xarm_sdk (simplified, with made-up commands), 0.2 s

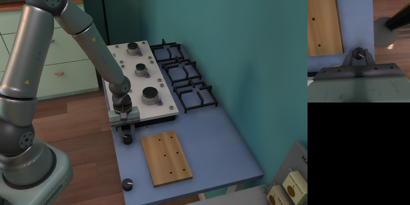R 339 -171 26, -21 -20 -96, -68 73 0, 35. Base. Camera -192 -582 854, 63 35 -69, 48 -88 0
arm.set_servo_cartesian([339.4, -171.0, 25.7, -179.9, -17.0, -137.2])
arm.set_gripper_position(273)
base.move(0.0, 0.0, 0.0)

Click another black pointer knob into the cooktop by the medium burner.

arm.set_servo_cartesian([345.7, -164.6, 55.5, -179.3, -16.8, -139.6])
arm.set_gripper_position(196)
